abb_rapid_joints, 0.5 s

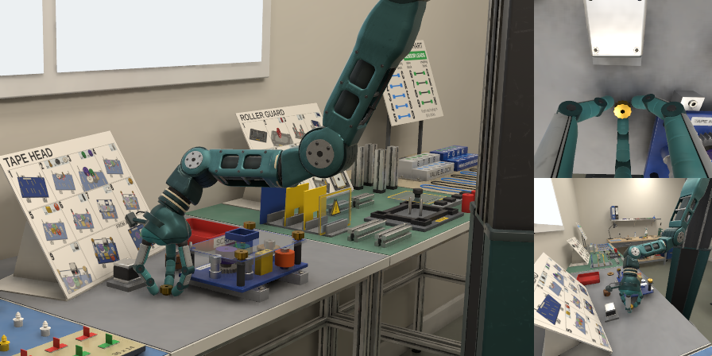R joints 19 17 69 34 -62 121, 510 -89 867, 0 0 -100, -86 -51 0, 31, tips 0 -24 152, 20 12 152, -20 12 152. Torso joints 835. Base. Camera 201 1552 1401, 7 -98 -19, -100 -8 3
MoveAbsJ [18.8,16.9,68.7,33.8,-61.8,120.8], vmax, fine, tool0;
g_MoveTo 30.9;
Set_thumb [0.0,-24.3,152.1];
Set_index [20.5,11.8,152.2];
Set_middle [-20.3,11.7,152.2];
Set_torso [834.8];
Set_base [0.0,0.0,0.0];

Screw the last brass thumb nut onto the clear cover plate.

MoveAbsJ [18.8,17.0,68.2,33.9,-61.3,120.4], vmax, fine, tool0;
g_MoveTo 7.3;
Set_thumb [0.0,-17.3,152.1];
Set_index [15.2,8.7,152.2];
Set_middle [-15.0,8.6,152.2];
